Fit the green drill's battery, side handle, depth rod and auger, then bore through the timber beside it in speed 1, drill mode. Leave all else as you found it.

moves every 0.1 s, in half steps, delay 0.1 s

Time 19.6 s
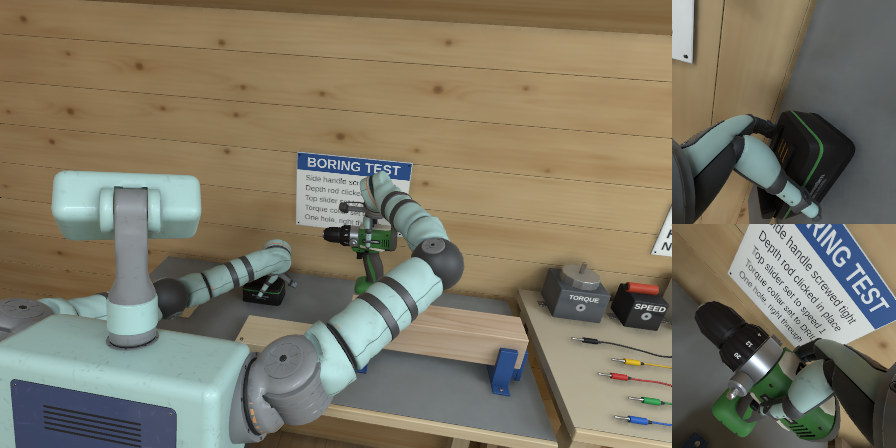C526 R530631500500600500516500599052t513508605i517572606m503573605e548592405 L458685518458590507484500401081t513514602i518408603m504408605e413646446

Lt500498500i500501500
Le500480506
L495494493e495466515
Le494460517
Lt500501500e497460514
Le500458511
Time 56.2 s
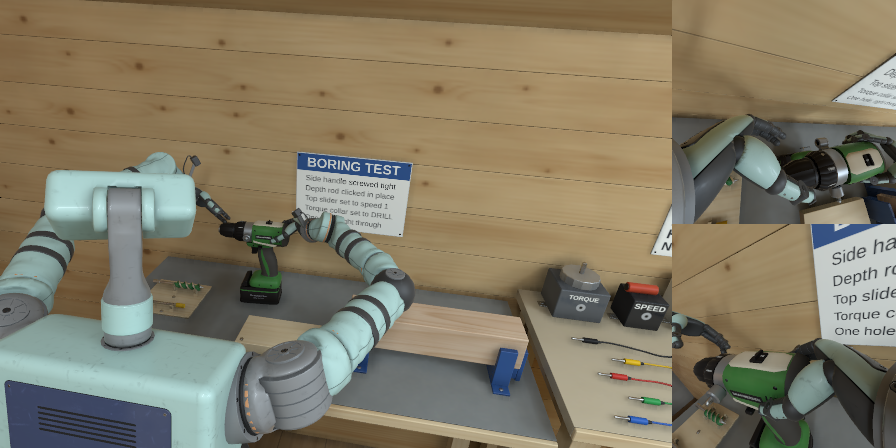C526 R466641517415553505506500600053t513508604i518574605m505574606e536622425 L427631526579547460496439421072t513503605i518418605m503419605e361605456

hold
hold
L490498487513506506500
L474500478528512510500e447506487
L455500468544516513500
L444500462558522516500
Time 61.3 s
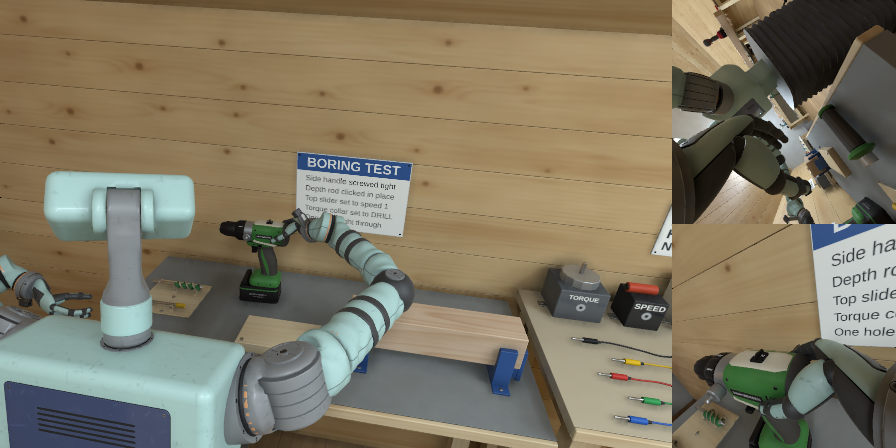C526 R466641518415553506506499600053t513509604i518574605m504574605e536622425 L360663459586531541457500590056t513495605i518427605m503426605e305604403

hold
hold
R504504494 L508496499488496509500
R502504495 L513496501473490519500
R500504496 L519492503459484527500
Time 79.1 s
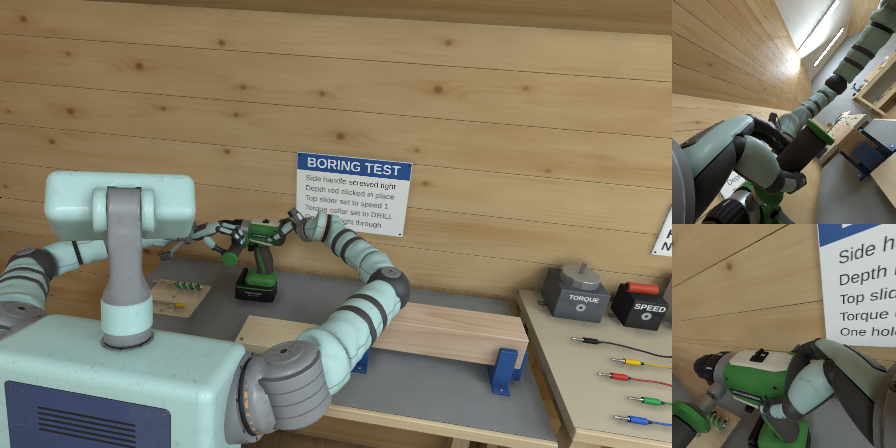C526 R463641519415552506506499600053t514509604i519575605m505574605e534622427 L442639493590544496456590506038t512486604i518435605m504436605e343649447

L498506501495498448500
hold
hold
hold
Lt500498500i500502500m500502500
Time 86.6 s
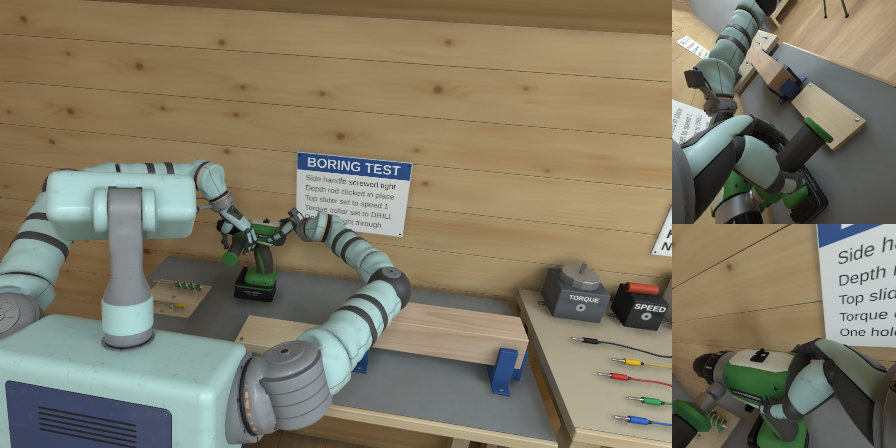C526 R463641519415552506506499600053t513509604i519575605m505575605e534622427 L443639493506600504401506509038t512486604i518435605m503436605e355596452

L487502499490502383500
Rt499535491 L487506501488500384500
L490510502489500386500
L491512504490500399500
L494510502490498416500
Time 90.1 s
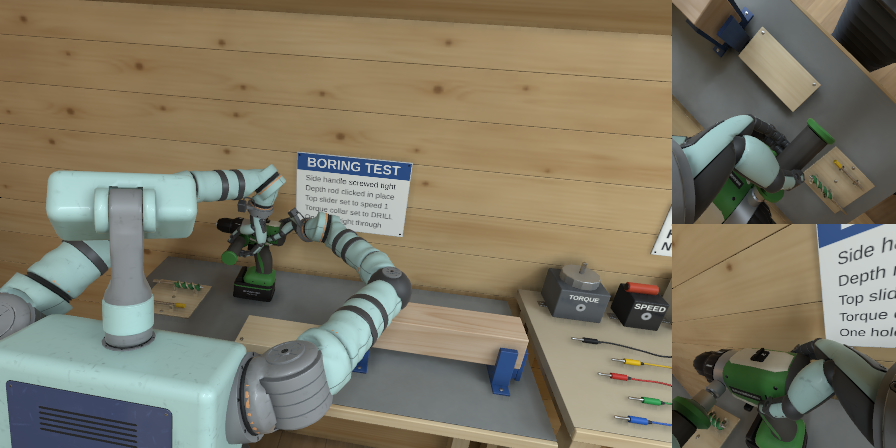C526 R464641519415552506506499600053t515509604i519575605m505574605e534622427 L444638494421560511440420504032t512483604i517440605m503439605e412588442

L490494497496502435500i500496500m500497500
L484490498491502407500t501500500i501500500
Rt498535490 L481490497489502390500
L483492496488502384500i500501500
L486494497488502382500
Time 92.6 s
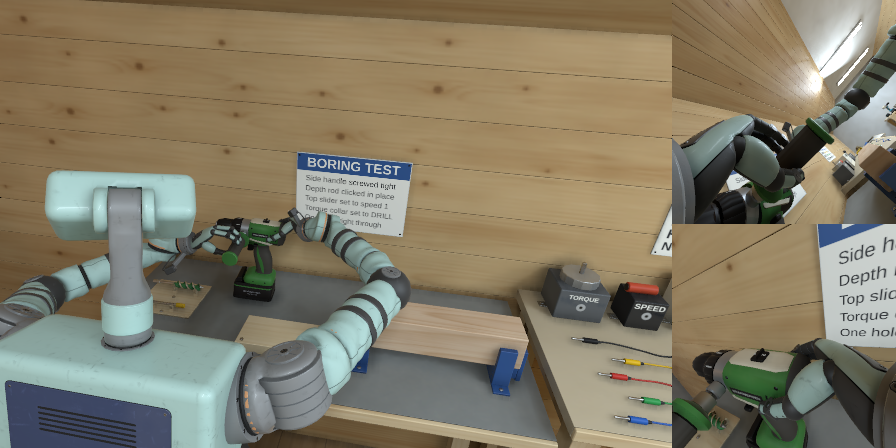C526 R464641519415552506506499600053t514509604i519575605m505575605e534622427 L443639494585552496448585507026t513480604i517442605m503442605e341635450

L513486495511496608500t503469488i500521493m500511497
L514488497511496610500
L516490498511498610500
L519494499512498611500t502469487m501511496
L520498496512498611500
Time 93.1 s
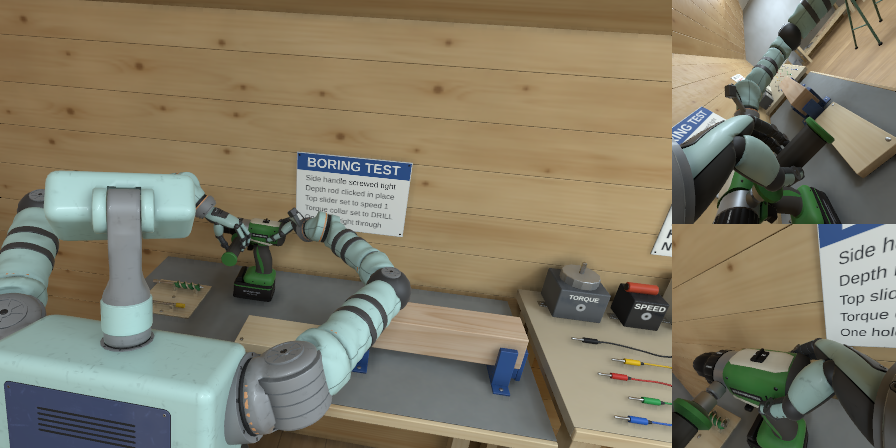C526 R463641518415552506506499600053t513509604i519575605m505575605e534622427 L443638494511599504401511510025t514480604i519443605m503442605e357595453

L519502494511498610500
L519502493511498597500
L516502491508498579500t502476492i498516495m500509497
L511502489503500546500t501492498i499506499m500503499
L506500489501502519500t501501500i500499500m500501500
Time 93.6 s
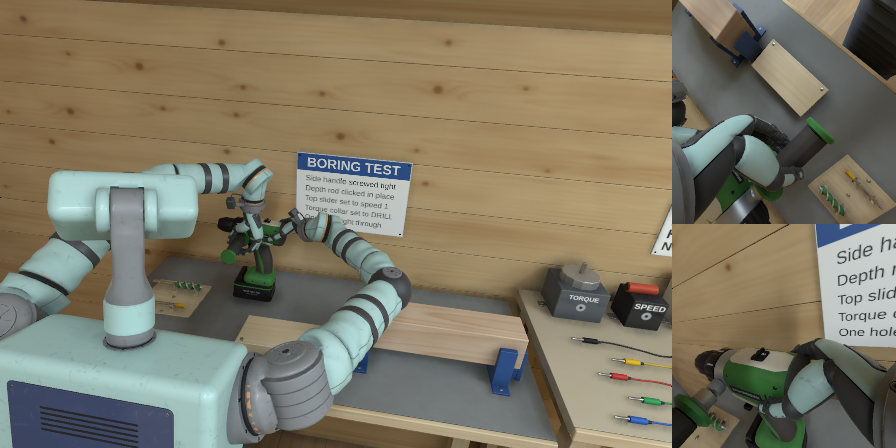C526 R464641519415552506507499600053t515509604i519575605m504574605e534622427 L443638495427567511433426504025t513480604i519442605m504441605e406586445

L499500492500502506500t500502500m500499500
Rt497535490i498472496 L497500493501500504500t500502500i500499500m500499500
L500500494500500504500t500502500i500499500m500498500
L500500496499502498500t500506500i500495500m500495500
L497498497496502469500t500505500i499494499m500495499
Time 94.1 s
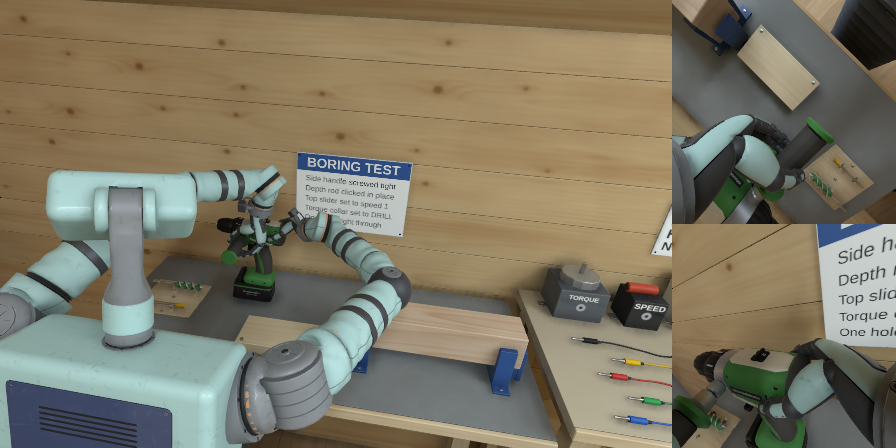C526 R464641519415552506506499600053t514509604i518575605m504574605e534622427 L444638494420559512441420504031t513483604i519439606m504438606e411588443

L490494497494502436500t500503500i499496500m500497500
L486492497491502407500i499499500m499500500
L483490496489502390500t500499500i499501500
L481490497486502385500
L484494498486502385500
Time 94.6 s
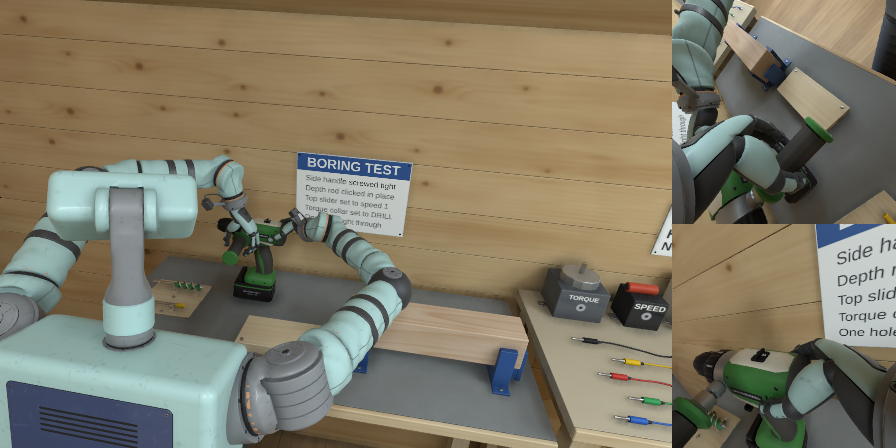C526 R464641519415552506506499600053t514509604i518575605m504575605e534622427 L443638493483598508402482510039t513486604i518435605m503435605e365590453

L487498499488502384500
L487502501488502384500
L487508501486502385500t499500500
L490512502487500387500
L491512504489498397500
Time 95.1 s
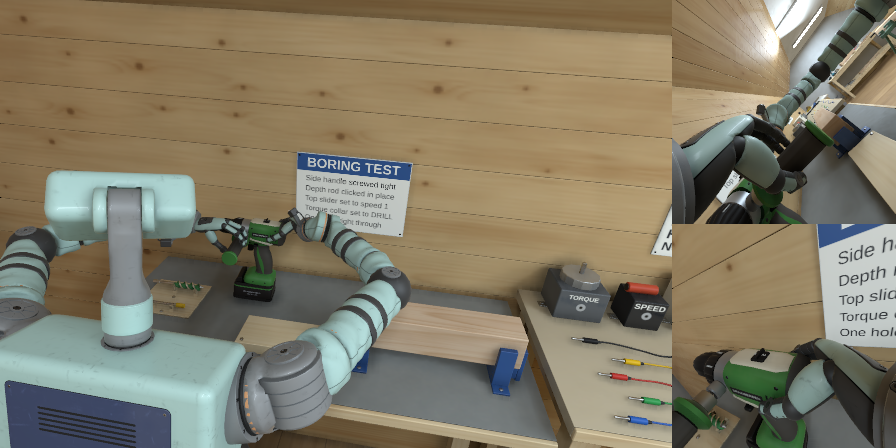C526 R464641519415552506506499600053t514509604i518575605m504575605e534622427 L443638493578562496438578509038t513486604i518435605m503435605e341639450

L494510502492500415500
L497506499495500448500
L501502497
hold
hold
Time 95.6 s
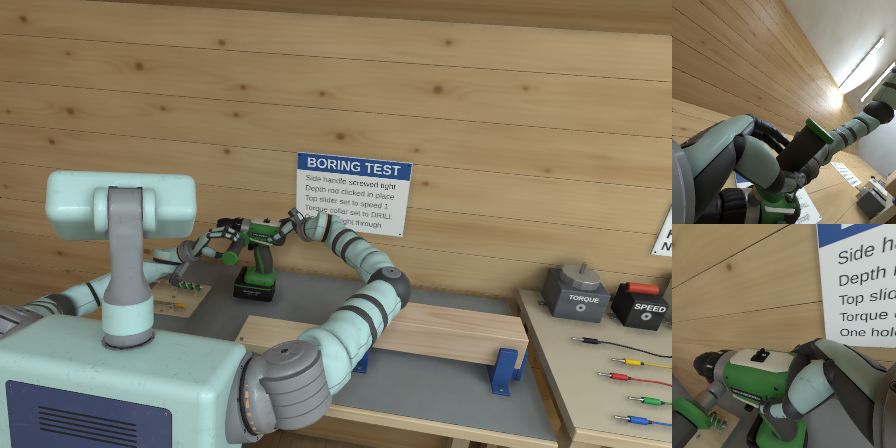C526 R464641519415552506506499600053t513509604i518575605m504575605e534622427 L442639494598516495484599504038t512486604i518435605m503435605e348660445

hold
L501496497501500502500t500498500i500502500m500503500
L503496497501500504500t500495500i500505500m500505500
L503496497500500504500m500505500
L503496497500500504500t500496500i500505500m500505500
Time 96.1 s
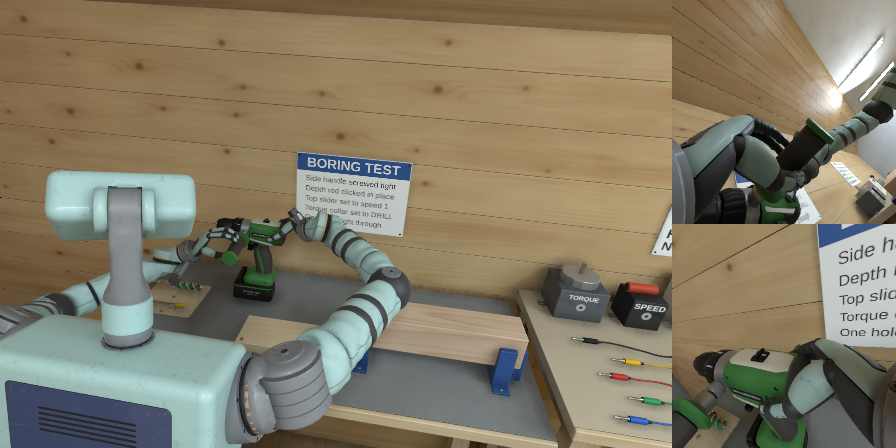C526 R464641519415552506506499600053t513509604i518575605m504575605e534622427 L442639494598518495482598504031t513483604i518439605m503439605e348659445

L503496497502500506500t500501500i500505500m500501500
L503494497502500510500t500495499i500503499m500502499
L506492498503500535500t502482495i500510497m501506497
Rt497535490 L509488496506498564500t503470490i499517495m501510497
L510486494510498589500t503468488i499519494m500511497
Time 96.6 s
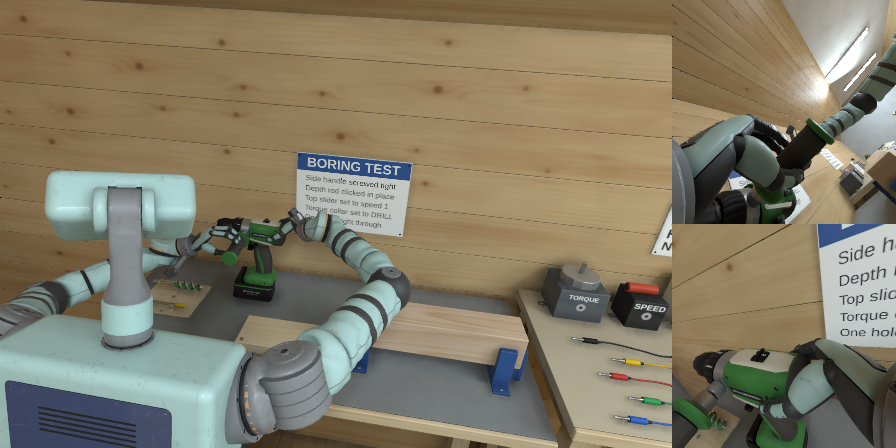C526 R464641519415552506506499600053t513509604i518575605m504575605e534622427 L442638494589544496456589507026t513480604i518442605m504441605e342645448

L513484495511498603500i499520494m500511497
L514486497511498608500t503469488i500521493m500512496
L514488499511496610500
L517492500511496610500t503469487
L519496499511496610500
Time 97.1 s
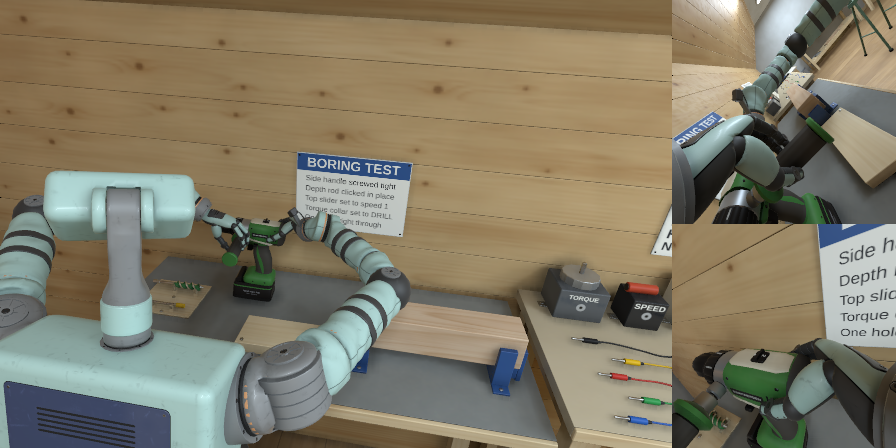C526 R463640518415552506506499600053t512509604i518575605m504575605e534622427 L443638494511599504401510510025t513480604i519442605m503442605e358595453

L520500496512498611500
L519502494511498610500
L517504495511498597500
L514504492508498579500t502476492i498515495m500509497
L511502489504500548500t501492498i499505499m500503499
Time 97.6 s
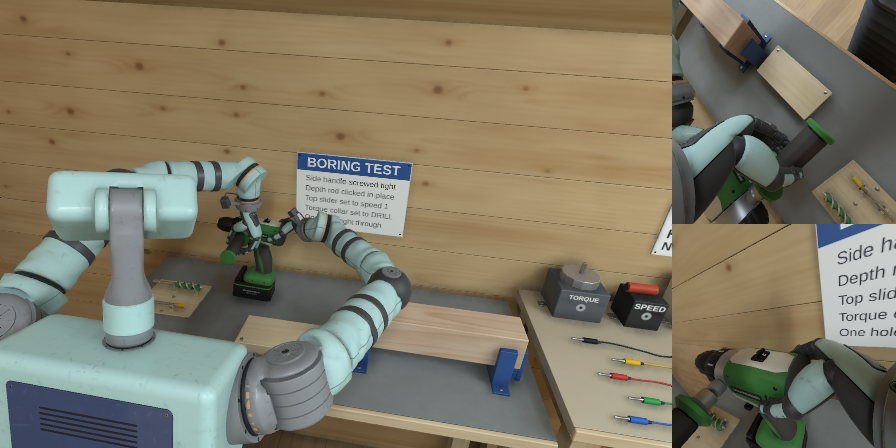C526 R464641519415552506507499600053t514509604i518575605m504575605e534622427 L443638495431572511428431505025t513480604i519442605m503441605e397583447

L505500491501502519500t501501500i501500500m500500499
L500500494500500506500t501501500i501499500m500499500
L497500493501500504500t500502500i501499500m500499500
L498500494501502504500t500502500i500498500m500498500
L499500496499500498500t500506500i500495500m500495500
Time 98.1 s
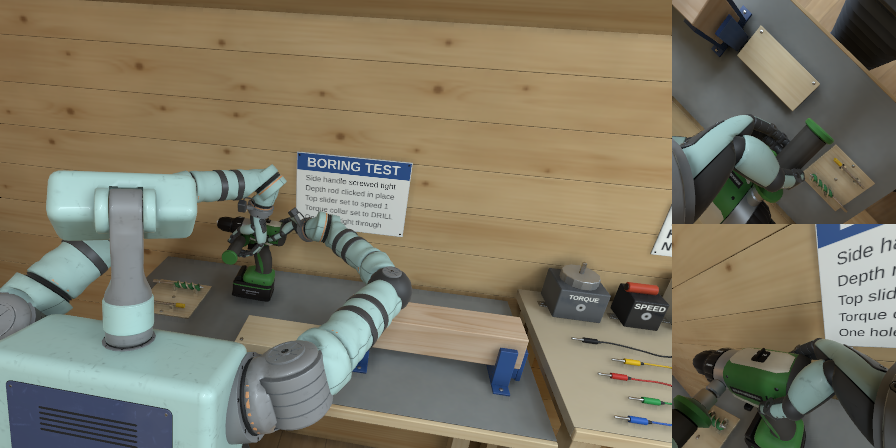C526 R464641519415552506506499600053t513509604i518575605m504575605e534622427 L444638494420559513441419504031t513482604i519439605m503439605e412588443

L495498498496500469500t500505500i499494500m500494500
L490494497494502436500t500503500i499497500m500497500
L486490497490502409500i499500500m501500500
L483490496487502391500m500501500
L482492498488502382500t500499500m500501500
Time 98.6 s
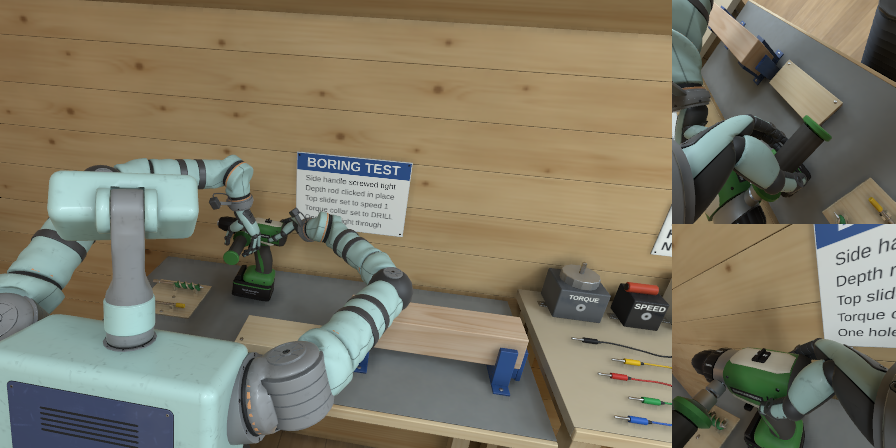C526 R464640519415552506506499600053t513509604i518575605m504575605e534622427 L443638494471595508405471509039t513487604i518435605m504435605e376585451

L482494498488502382500
L484498498488502384500
L488502498488502384500
L489506500486502385500
L490510502487502387500
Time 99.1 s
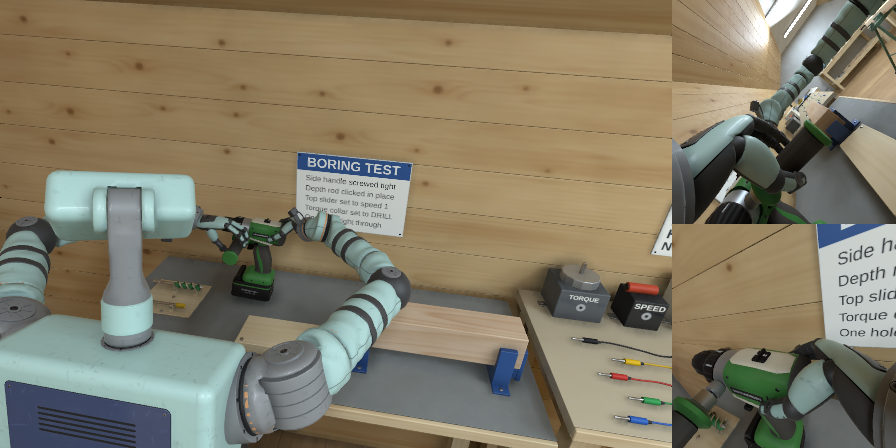C526 R464640519415552506506499600053t513509604i518575605m504575605e534622427 L443638493571570497430571510038t513486604i518436605m503435605e341627451

L491512504490500399500
L493512503490498416500
L498506501495498448500
hold
hold
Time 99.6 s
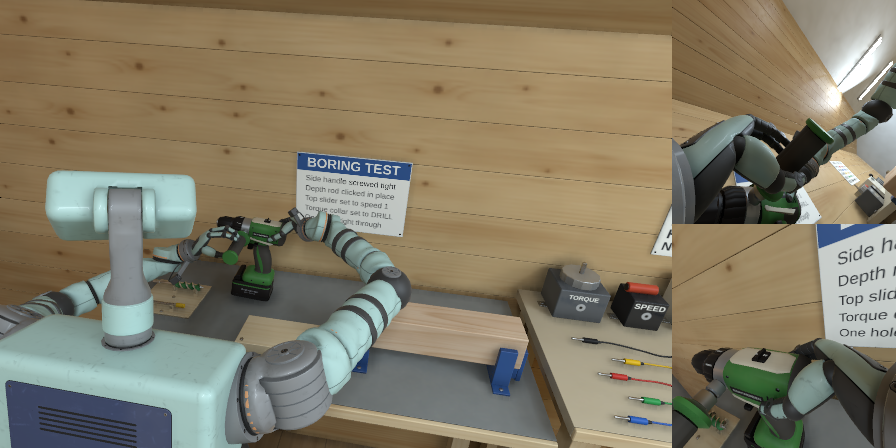C526 R464641519415552506506499600053t513509604i518575605m504575605e534622427 L442639494598517495483598504038t513486604i518436605m503435605e348659445

L501498497499500498500
L501498497
Lt500498500i500503500m500503500
L505496496500500506500t500495500i500505500m500505500
L505494496503500512500i500505500m500505500
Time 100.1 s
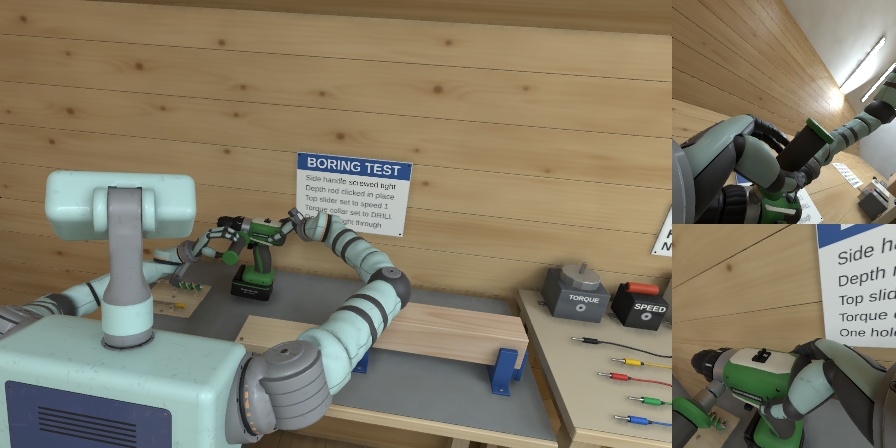C526 R464641519415552506506499600053t513509604i518575605m504575605e534622427 L442639494598518495482598504034t513484604i518438605m503438605e348659445

L505494496504500511500t500496500i500505500m500505500
L503496497501500508500t500496500i499500500m500499500
Lt500495499i499505499m500502499
Rt500534490 L504496499502500510500t501482495i499513496m500506498
L507492497504498537500t503472489i500521493m500511496
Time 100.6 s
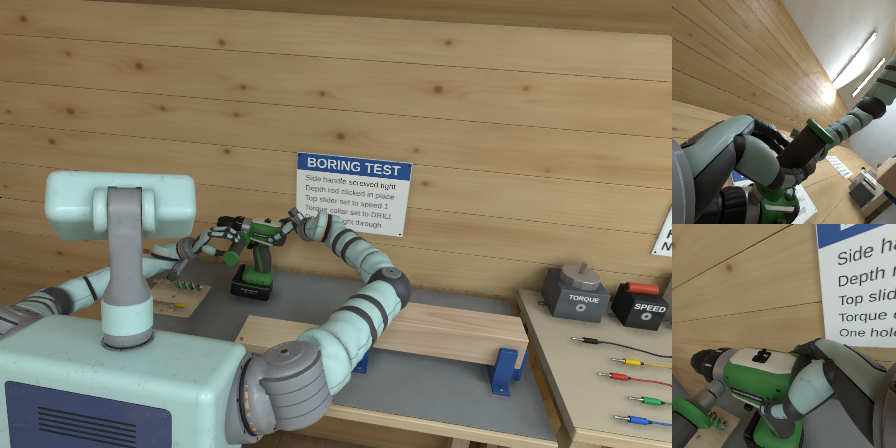C526 R464640519415552506506499600053t512509604i518575605m504575605e534622427 L442638494596526495474596506027t513480604i517440605m503440605e346654446

L509488496506498564500t503470488i500522492m501512496
L513488495509498587500t503470488i499523492m501512496
L513488495510498601500
L514488497511496608500
L517492500511496610500e596332509
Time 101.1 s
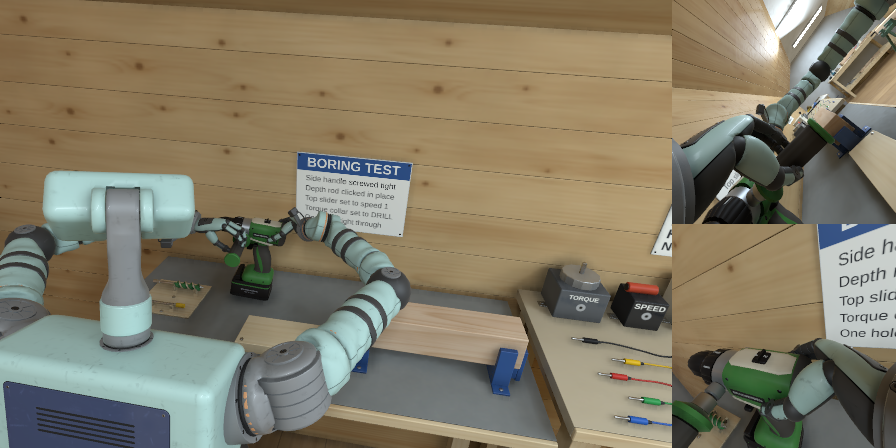C526 R463640518415552506506498600053t511509604i519575605m505575605e534622427 L443638493547588501412546511025t514479604i517441605m504441604e346609453

L520496501511496610500e634362501
L520500501511496610500
L519504499510496612500
Rt501535490 L518508497511496610500
L517508495511496597500
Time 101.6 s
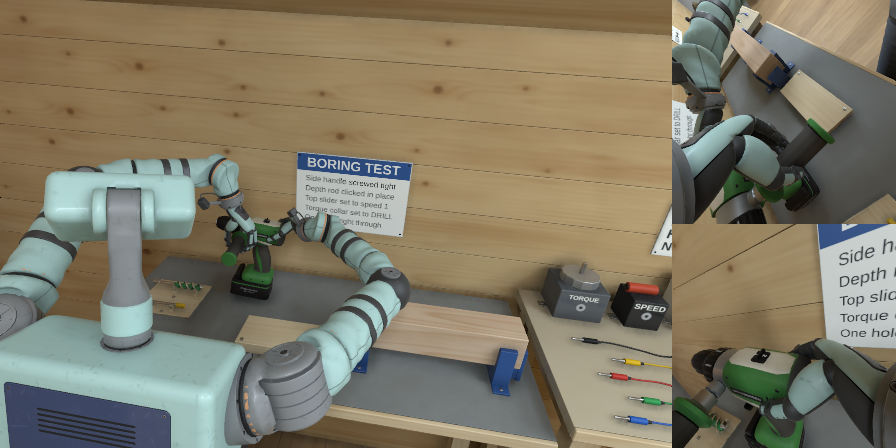C526 R463640519415552507507498600053t513509604i519575605m505575605e534622427 L443638494448585511415447506025t513479604i517442605m504441604e390583448

L515508494508498579500t501476492i500516495m500508498
L510506492504500548500t501492498i500506499m500503499
L504504490501502519500t501501500i500499500m500499500
L499504492499502507500t501501500i500499500
L499504492498500505500t501501500i500498500m500499500
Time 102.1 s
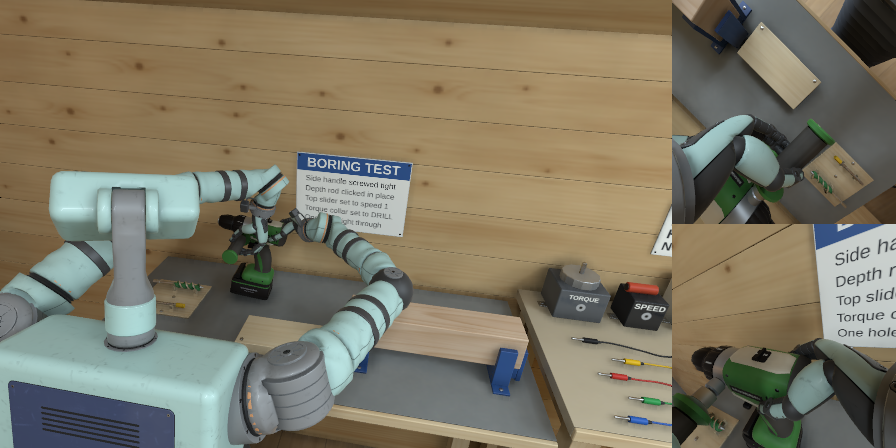C526 R464641519415552507507498600053t514509604i518575605m505575605e534622427 L444637494419557513443418502029t513481604i518439605m504439605e413589442

L501504491500500504500t501502500i500498500m500498500
L500502494499502498500t500506500i500495500m500495500
L496498495496502469500m500494500e438480527
L490494497492502436500t499503500i500498500m500497500
L486492497489504408500m500501500
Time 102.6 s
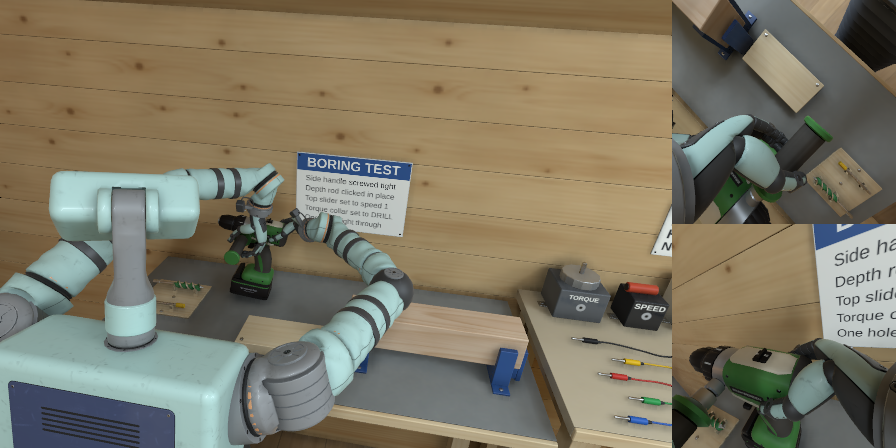C526 R465641519415552506506498600053t513509604i518575605m505575605e534622426 L445638494433573512427432505040t513487604i518435605m504434605e400584446

L483494496489504390500i500501500
L483492496488504384500
L483494496486504383500
L484498498486504383500
L487502499488502384500
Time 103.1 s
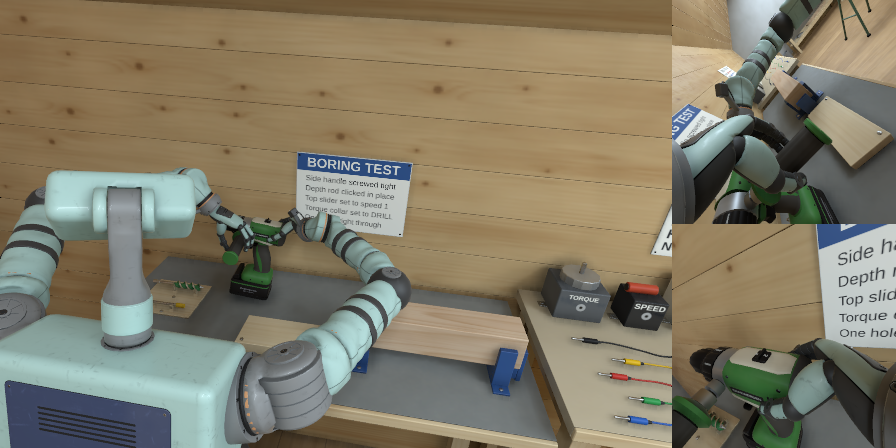C526 R464640519415552506506498600053t513509604i518575605m505575605e534622426 L443638493532595503406532511038t513487604i518435605m504436605e350606453

L489506500488502384500
L488510503487502387500
L489512504487502397500
L493512503490500416500
Rt502535490 L498508501495498450500
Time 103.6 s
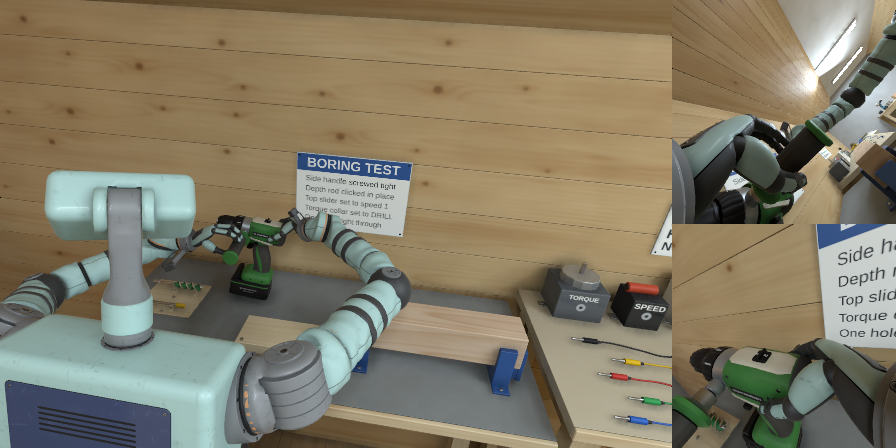C526 R464641519415552506506498600053t513509604i518575605m505575605e534622426 L442638494594535495466594507038t513487604i518435605m504436605e343648448

L501502497499498481500
L503498497500500494500
hold
hold
L501494497502500506500t500497500i500503500m500502500
